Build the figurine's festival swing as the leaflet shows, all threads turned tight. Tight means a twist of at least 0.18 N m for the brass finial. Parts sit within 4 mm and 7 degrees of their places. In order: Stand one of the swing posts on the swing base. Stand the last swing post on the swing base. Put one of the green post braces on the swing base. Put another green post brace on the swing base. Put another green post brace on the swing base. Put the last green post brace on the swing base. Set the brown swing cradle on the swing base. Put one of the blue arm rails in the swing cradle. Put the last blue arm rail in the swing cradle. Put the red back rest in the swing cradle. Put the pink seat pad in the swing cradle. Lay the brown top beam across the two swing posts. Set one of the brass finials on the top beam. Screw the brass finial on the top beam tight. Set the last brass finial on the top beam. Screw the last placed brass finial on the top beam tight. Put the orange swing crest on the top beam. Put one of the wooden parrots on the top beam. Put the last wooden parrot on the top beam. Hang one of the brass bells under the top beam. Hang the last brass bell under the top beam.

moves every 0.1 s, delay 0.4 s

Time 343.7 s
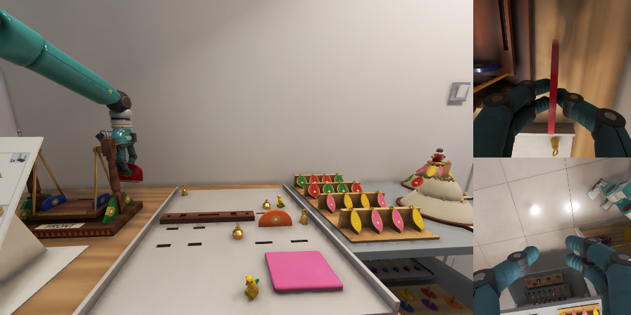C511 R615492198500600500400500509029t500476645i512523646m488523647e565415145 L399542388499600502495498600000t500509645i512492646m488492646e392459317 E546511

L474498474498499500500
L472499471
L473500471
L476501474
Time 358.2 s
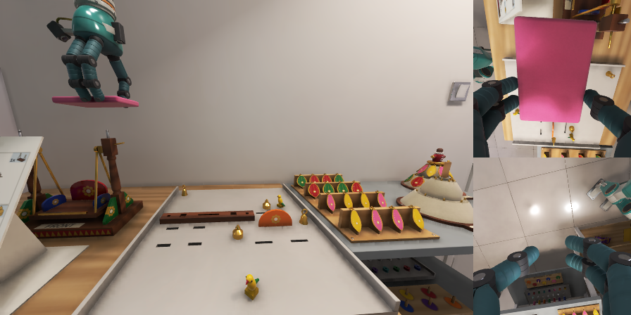C511 R615492198500600500400500509029t500476645i512523646m488523647e565415145 L430488337502600499494501600072t500544645i512455647m488455647e380434283 E546511

L449505518
L455513515
L462523512
L475532507
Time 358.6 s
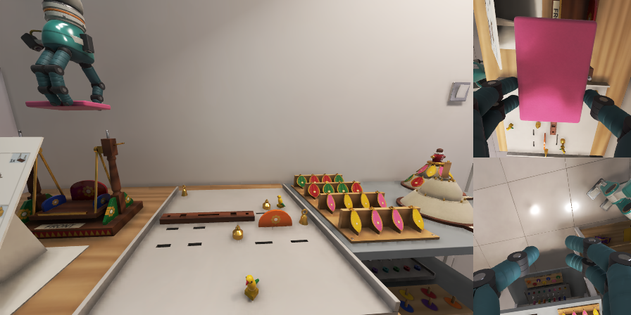C511 R615492198500600500400500509029t500476645i512523646m488523647e565415144 L407489345501600499494501600072t500544645i512455647m488455647e377436277 E546511

L486537502
L493532500
L496522499e497505500
L499511500
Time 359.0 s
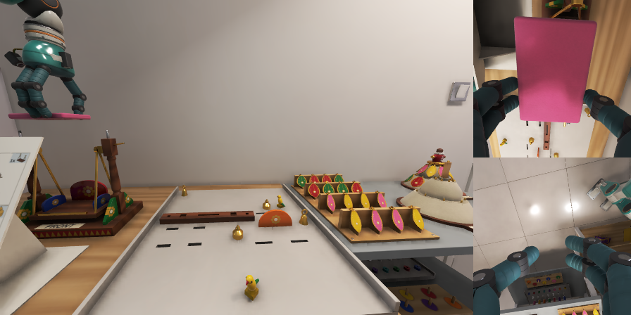C511 R615492198500600500400500509029t500476645i512523646m488523647e565415145 L389496351501600499494501600072t500544645i512455647m488455647e376437278 E546511

L500503500
hold
hold
L501510500
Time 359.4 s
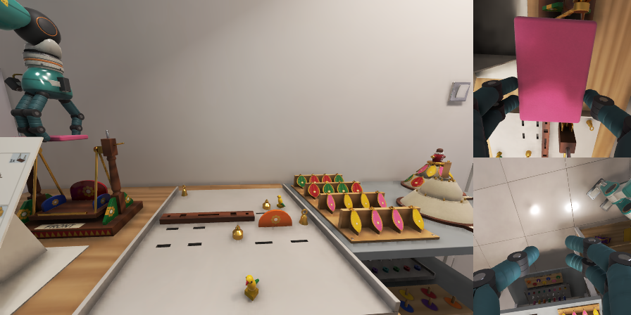C511 R615492198500600500400500509029t500476645i512523646m488523647e565415144 L386508351501600499494501600072t500544645i512455647m488455647e375439278 E546511

L501522499501500500500
L501534498
L501541498501499501500
L501545499e500507510
L502544498e500509511
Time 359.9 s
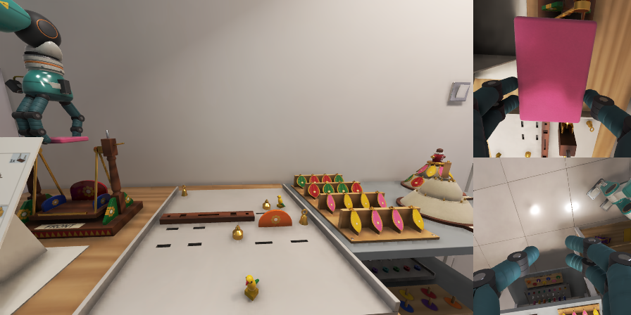C511 R615492198500600500400500509029t500476645i512523646m488523647e565415145 L386510351501600499494501600072t500544645i512455647m488455647e375440278 E546511

L502541498e501507512
L500537497e502505512
L500533497e502505512
L500531498e503506512
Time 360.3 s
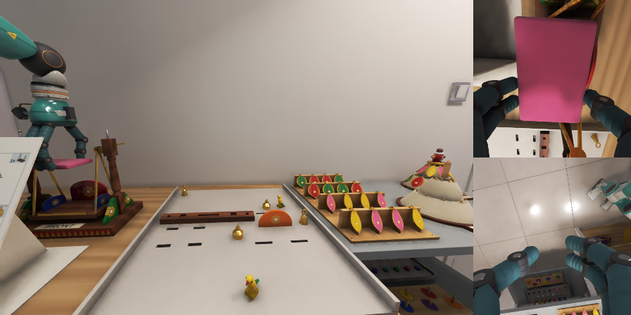C511 R615492198500600500400500509029t500476645i512523646m488523647e565415145 L387526351500600500493500600072t500544645i512455647m488455647e375441281 E546511

L500524499
L500517499
L500508499
hold
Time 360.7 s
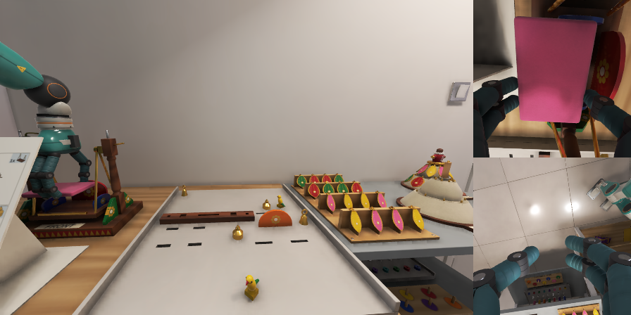C511 R615492198500600500400500509029t500476645i512523646m488523647e565415145 L387543350500600501493499600072t500544645i512455647m488455647e375444287 E546511

L500500500
hold
hold
L500503501
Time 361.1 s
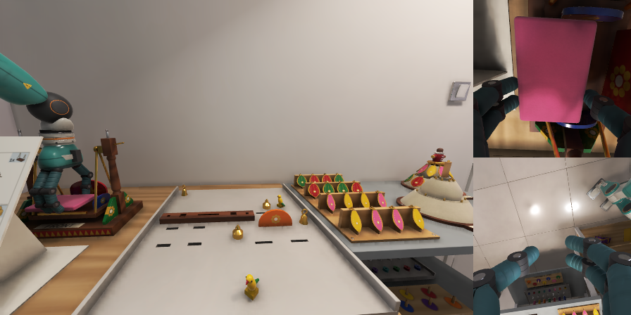C511 R615492198500600500400500509029t500476645i512523646m488523647e565415144 L387550349500600501493499600072t500544645i512455647m488455647e376446290 E546511

L501507501499500500500
L502508501498500500500
L501508501498500500500
L501507501
L501505500t500493500i500506500m500506500
L500502500t500498500i500502500m500502500
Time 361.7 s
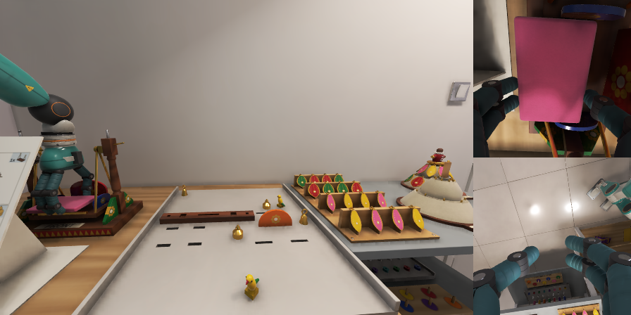C511 R615492198500600500400500509029t500476645i512523646m488523647e565415145 L387552349500600500494500600072t500544645i512455647m488455647e377446292 E546511

Lt500501500i500499500m500499500
Lt500502500i500498500m500498500
Lt500503500i500496500m500496500
Lt500504500i500495500m500495500
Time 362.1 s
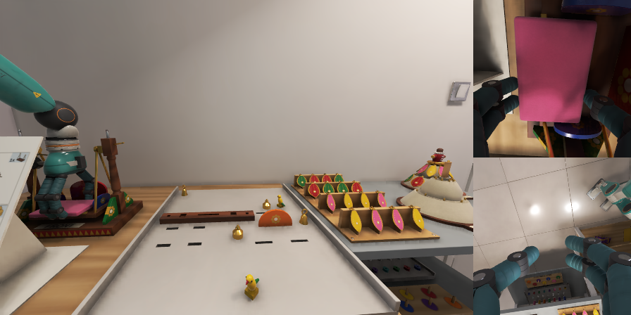C511 R615492198500600500400500509029t500476645i512523646m488523647e565415144 L388555350500600498493502600072t500544645i512455647m488455647e378447295 E546511

Lt500506500
hold
hold
Lt500501500
